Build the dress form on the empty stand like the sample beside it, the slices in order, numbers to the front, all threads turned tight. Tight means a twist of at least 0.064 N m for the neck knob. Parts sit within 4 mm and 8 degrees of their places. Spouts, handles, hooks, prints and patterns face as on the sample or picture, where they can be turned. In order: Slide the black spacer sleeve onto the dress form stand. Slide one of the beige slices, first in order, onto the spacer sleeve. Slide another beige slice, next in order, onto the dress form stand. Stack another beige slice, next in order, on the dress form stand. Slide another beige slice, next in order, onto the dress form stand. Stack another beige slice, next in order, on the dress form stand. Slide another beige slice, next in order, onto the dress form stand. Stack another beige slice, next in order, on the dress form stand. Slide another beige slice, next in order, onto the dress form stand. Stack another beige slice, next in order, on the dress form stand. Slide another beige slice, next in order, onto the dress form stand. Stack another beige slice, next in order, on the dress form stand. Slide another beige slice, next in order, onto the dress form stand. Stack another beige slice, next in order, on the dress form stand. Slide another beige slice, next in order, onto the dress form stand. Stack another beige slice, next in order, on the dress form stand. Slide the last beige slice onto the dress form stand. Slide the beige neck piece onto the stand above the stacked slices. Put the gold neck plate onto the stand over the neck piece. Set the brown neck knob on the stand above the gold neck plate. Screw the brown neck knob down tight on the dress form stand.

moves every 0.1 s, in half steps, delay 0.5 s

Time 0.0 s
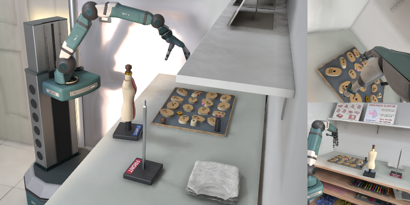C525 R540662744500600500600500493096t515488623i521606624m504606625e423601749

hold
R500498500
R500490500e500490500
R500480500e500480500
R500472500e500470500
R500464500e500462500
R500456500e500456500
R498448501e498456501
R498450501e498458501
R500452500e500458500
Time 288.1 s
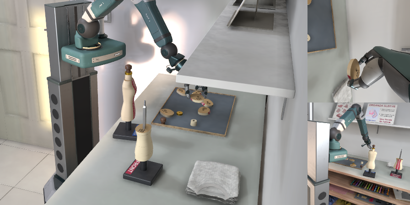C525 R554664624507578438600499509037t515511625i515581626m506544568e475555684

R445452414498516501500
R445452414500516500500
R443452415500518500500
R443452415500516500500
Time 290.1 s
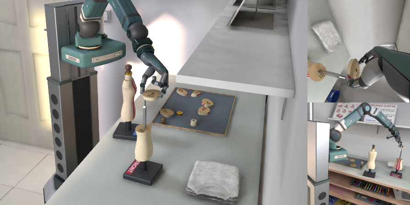C525 R506631552476578442592499461037t515510625i515581626m506544568e452555664

R471502502500504500500
R480508503500504500500
R488514502
R496518500
R497518499
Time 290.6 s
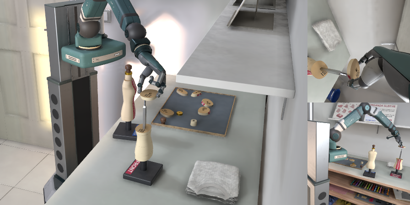C525 R503631553476578443592499460037t515510625i515581626m506544568e451554664

R500514500
R500510500
R500506500
hold
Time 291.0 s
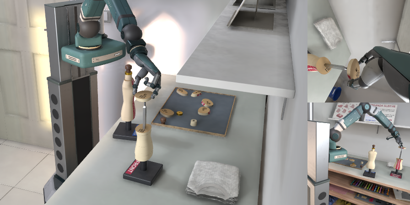C525 R499633553475578443591499458037t515510625i515581626m506544568e450553665

hold
hold
R500508500
R500516500
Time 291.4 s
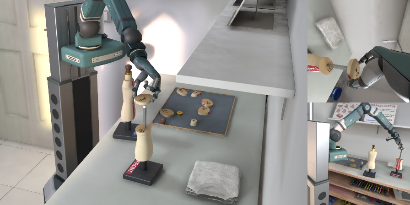C525 R499636553475578443591499458037t515510625i515581626m506544568e450554664

R501520502
R501520502
R500520500
R500522500
R500528500
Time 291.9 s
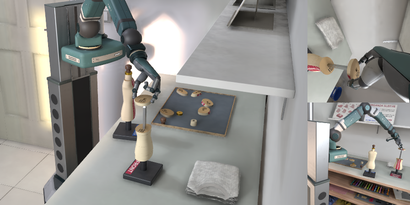C525 R499637553475578443591499458037t515510625i515581626m506544568e450554663

R500534500
R500548500
R500558500
R500560500
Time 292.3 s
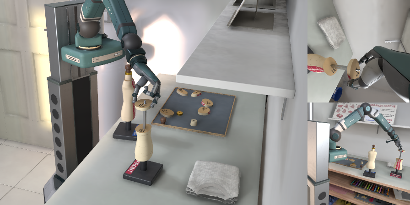C525 R499642553475578443591499458037t515510625i515581626m506544568e451556662

R500554500
R501542502
R501530502
R500520500
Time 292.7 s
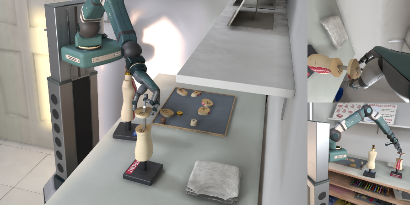C525 R499652553475578443591499458037t515511625i515581626m506544568e453560658

R500514500t500503500i501497500
Rt500501500i500499500
Rt500499500i500501500
Rt500497500i500503500
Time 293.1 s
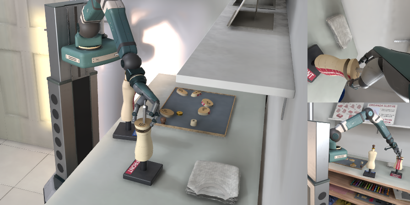C525 R499661553475578443591499458037t515511625i515581626m506544568e454564656

Rt500495500i500505500
Rt500493500i500508500m500500503
Rt500495500i500506500m500500504
Rm500500504
hold
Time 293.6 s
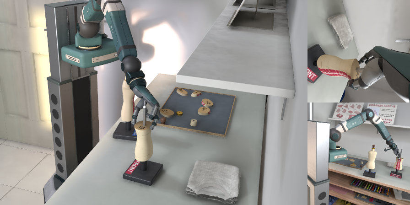C525 R499663553475578443591499458038t515510625i515583626m506544568e454566655

Rm500500503
Rm500500503
hold
Rm500501502
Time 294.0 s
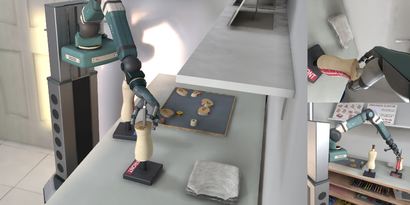C525 R499663553475578443591499458049t515503625i515590626m506543572e454566655

R502498499t500504500i500496500
R505490507500500500500t500510500i500490500m500501500
R509480518500498500500t500510500
R516476537500496500500t500510500i500491500m500500499
R520478554500494500500t500502500i500498500m500499499
R523490573503492501500t500501500i500497500m500499500
R524504587507492502500t500502500
R527514595516494503500t500502499i500495499m500500499
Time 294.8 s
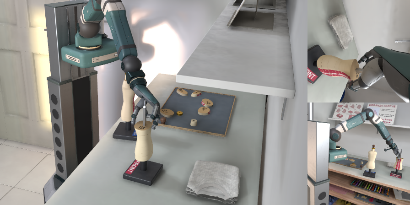C525 R499663554475578443591499459043t515507625i515586626m506544575e454565655

R525518597523496504500t500502500i500499500m500501500
R523522596527498505500t500501500
R524526598533502507500i500502500m500500501
R521530597537506508500
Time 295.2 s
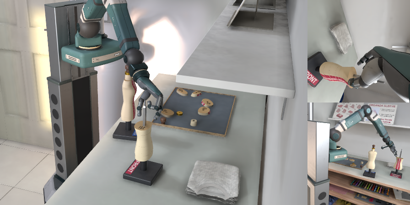C525 R503659565478578442593499463032t515514625i515579626m506543574e455558662

R520532595539510507500
R518536596538518505500
R516538594538524505500
R513540591536530504500
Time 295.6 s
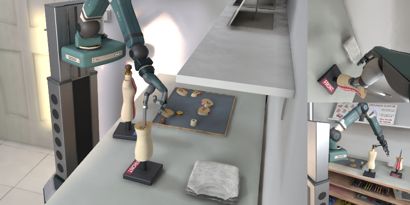C525 R509663588477587456594508467029t515516625i515577626m506544574e457552671

R511540588533534503500
R509540588530540501500
R509540588525540499500
R507538589517530500500
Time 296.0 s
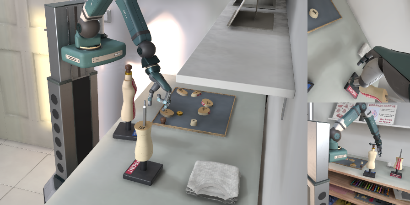C525 R512670607471594480591520463029t515516625i515577625m506544575e460551673

R509536593513516500500
R511534598506500500500
R512532602502486499500
R511530605500478500500
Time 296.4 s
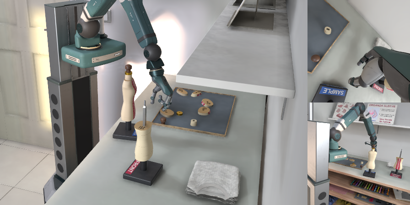C525 R514678627468594511579532448029t515516625i515578625m506544575e465553675

R514528606500476500500
R516530605500474500500
R515532599500476500500
R511540581500480500500
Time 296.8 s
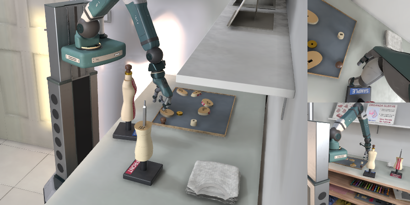C525 R516686647471593524572538441029t515516625i515578625m506544575e470553680

R509544559500486500500
R504540535
R504530516500498500500
R500516506
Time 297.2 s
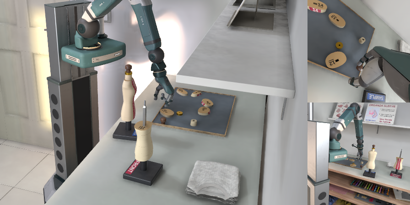C525 R518694672467593517582537457029t515516625i515578625m506544575e478555690

hold
hold
hold
R500510500
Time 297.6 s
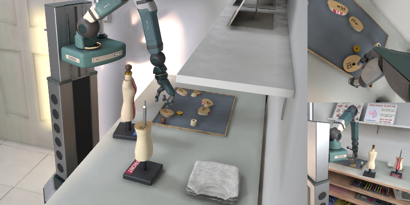C525 R520701682465593515585538464029t515516625i515578625m506544575e484559693

R500520500
R502522499
R502518499
R500510500
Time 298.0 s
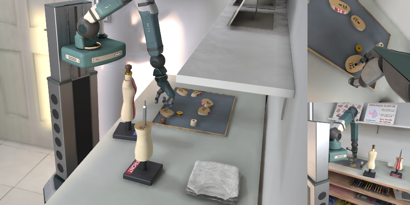C525 R520703682465593515586538464029t515516625i515578625m506544575e485561693

hold
hold
R502502495
R506502487501502502500
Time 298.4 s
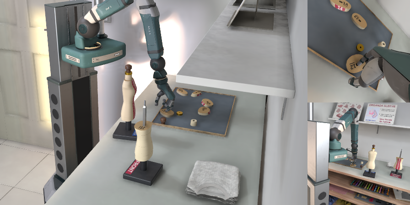C525 R520707682465593515585538464029t515516625i515577625m506544575e487563692

R512502474500504500500i500503501
R515500467500506500500i500504501
R518500463500506500500i500505501
R517502466500506500500i499506500
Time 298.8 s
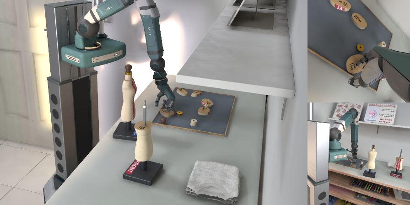C525 R520708682466593514586537464028t515516625i515576625m506544575e487564692

R513502472
R509500479500504500500i499507500
R504488488i499507500
R502476495t500495500i499511500
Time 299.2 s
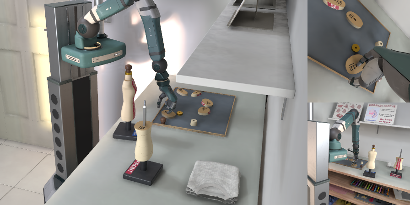C525 R524707676466593516584537461028t515516625i516574626m506544575e487565689

R501480497502506499500t500483500i500518499
R501490497502514495500t500479500i500518500
R502498495502528489500i500512500
R502502493504540483500i500503500
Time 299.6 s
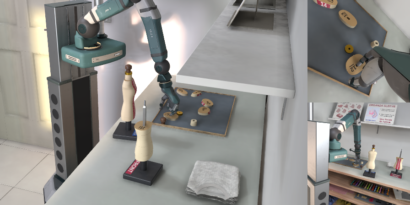C525 R526707673467593516583537459029t515516625i515578626m506544575e487566687

R502504493506546476500
R500506496504548471500
R500506496503544463500
R500506496502540459500
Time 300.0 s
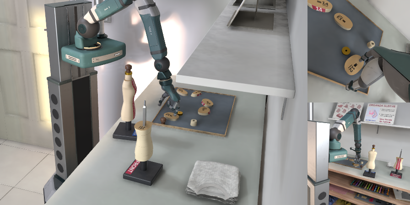C525 R526704672471594520581535453057t515499625i515599625m506544575e485564687

R501510497498532456500
R503510497497526456500
R503508497498518465500
R504506499497510475500
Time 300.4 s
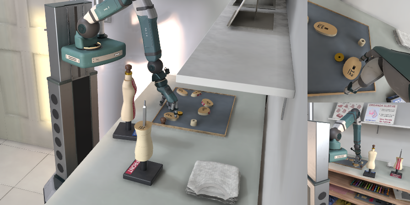C525 R528705671502596529565521427062t515494625i515599626m506544575e485564686

R504504499498504488500
R502502499
hold
hold
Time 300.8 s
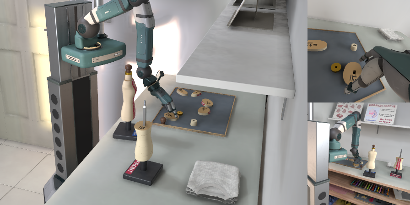C525 R530707670533591525553504415062t515494625i515599626m506544575e488570683

R504502499498494505500
R506504498493488511500
R506504500489480517500
R504506500486474520500
R504506500486474520500
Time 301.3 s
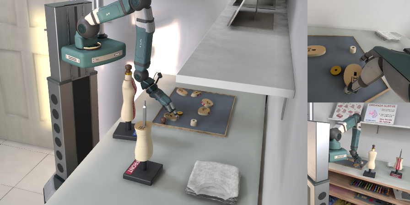C525 R530707670540589523551499414062t515494625i515599626m506544575e490574682

R503506501489478517500
R503506501491484510500
R503508501495492504500
R500512500
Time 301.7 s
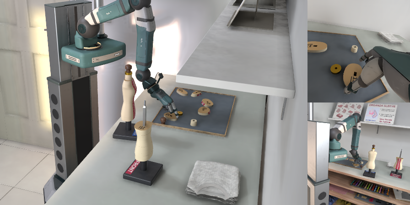C525 R531708670532592522558499418062t515494625i515599626m506544575e490573683

R500514500t500504500i500496500
hold
Rt500504500i500496500
Rt500503500i500496500
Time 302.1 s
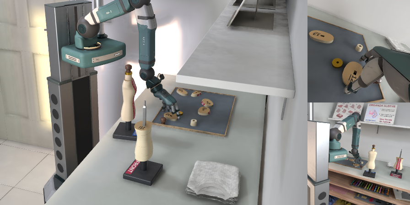C525 R531710670518597517570500429062t515494625i515599626m506544575e489572684

Rt500504500
Ri500496500
Rt500502500i500499500m500500499
Ri500498500m500500497
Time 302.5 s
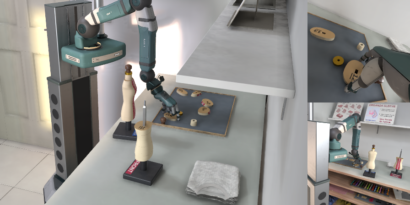C525 R531712670517597517571500429057t515498625i515596626m506544575e491574683

Rt500504500i500496500
R510500492499498503500m500500497
R518500485497494503500t500505500m500500497
R522500483488482509500m500500497
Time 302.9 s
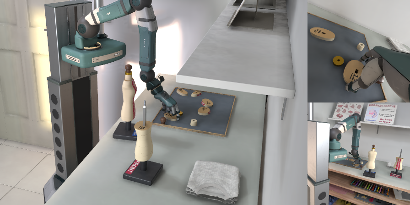C525 R531712670517597517571500429053t515500625i515592625m506544574e491574683

R521498488480468516500
R519498493475458518500i501496501
R514498497470452517500
R509500501468450516500
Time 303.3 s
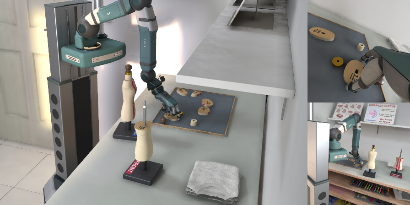C525 R533712668515597516572500431052t515501624i515592625m506544570e491574683

R505500502466450513500
R502502506465450509500i500495500
R500502506464452507500
R498502507463452503500
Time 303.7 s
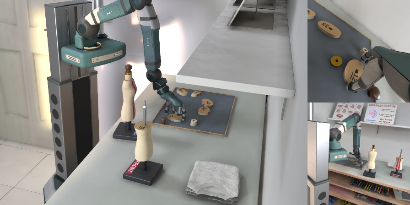C525 R536712666502600504587500450052t515501624i515593625m506544569e491574684

R498502507460454500500
R498502507458456496500
R498504507457460493500
R498506505458466490500
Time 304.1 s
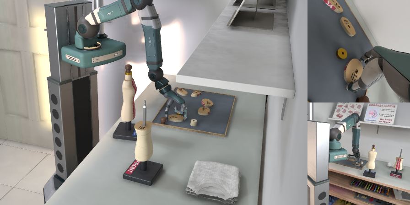C525 R537712666497597478599499485052t515501624i515592625m506544569e492574686

R495506504462472489500
R497504503469480490500
R497502503478486491500t500503501i500496501
R498502501487492494500t500501500i500499500
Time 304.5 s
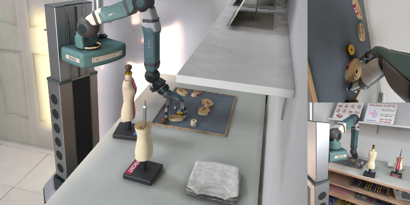C525 R537712666510586450598500519052t515501624i515592625m506544569e494576688

Rt500499500i500501500
R499500498500500500500t500497500i500503500
Rt500495500i500505500
Rt500494500i500506500m500500503
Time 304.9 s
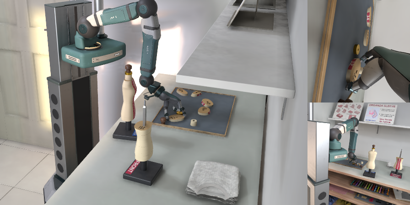C525 R538712666526570433593500537052t515501624i515592625m506544569e497584688

Rt500496500i500504500m500500504
Rt500499500m500500504
R500498500m500500503
R500486500i500499500
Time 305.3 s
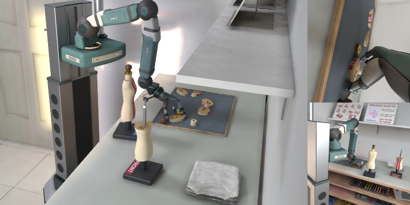C525 R537712666529567431592500539056t515498624i515595625m506544569e498586688

R500476500t500506500i500494500
R500478500507504502500
R500486500515508507500t500505500i500495500
R501490497527516509500t500505500i500495500
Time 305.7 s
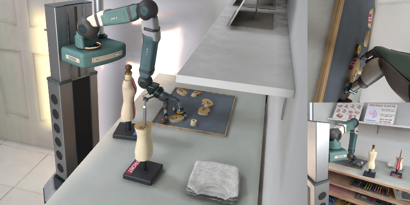C525 R537712666529567431592500539062t515494624i515600625m506544573e498586688

R501492497536526512500t500505501i500495501m500500499
R503492497543532512500t500503500i500498500m500500501
R503492497544536509500t500504500i500497500m500500499
R503494497543540506500t500498500i500502500m500500501
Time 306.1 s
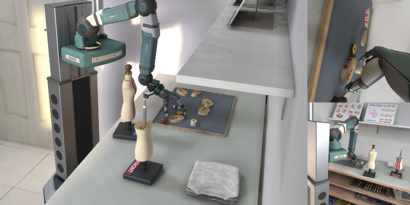C525 R537708666527569433593500537054t515500624i515594625m506543574e497582688

R501496497541544502500t500503500i500497500m500500499
R500496496538546499500t500499500i500501500m500500501
R499496496537546497500
R498496494534546494500
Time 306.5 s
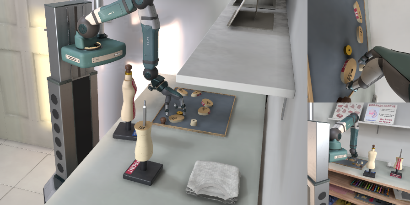C525 R537707666507589454599500514046t515505625i515589626m506543574e492572689

R498498494533548490500
R496500495531548486500
R495500498529544485500
R495500498518528491500
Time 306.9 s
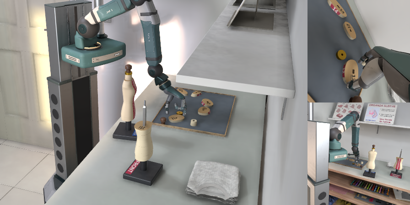C525 R537707667496598482598500481046t515505625i515589626m506543574e489569687

hold
hold
hold
R497500499511520489500
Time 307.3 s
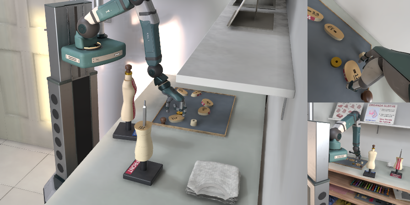C525 R536707667502600503588500452047t515504625i515590626m506543575e489569686

R495500498523540481500
R491500499527546475500
R491500499526544471500
R489500500524542468500
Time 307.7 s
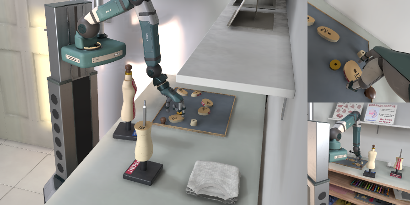C525 R536707667505600508583500445047t515504625i515590626m506543575e488569685

R488502502524540466500
R488504502522536462500
R488504502518532463500
R491502503514522469500
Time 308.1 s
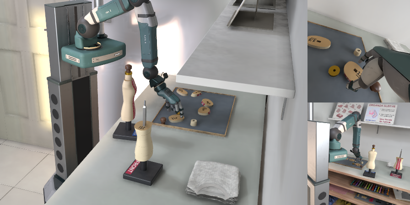C525 R536706667523595519565500424047t515504625i515590626m506544575e488570684

R494502502509514478500
R496502501
R498500501501502497500
hold
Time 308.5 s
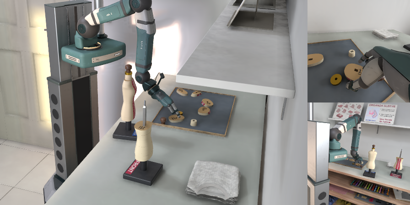C525 R534706668556580523539500408047t515504625i515590626m506544575e492578681

hold
R508502493498498501500
R516504486497498503500
R514506486498498505500
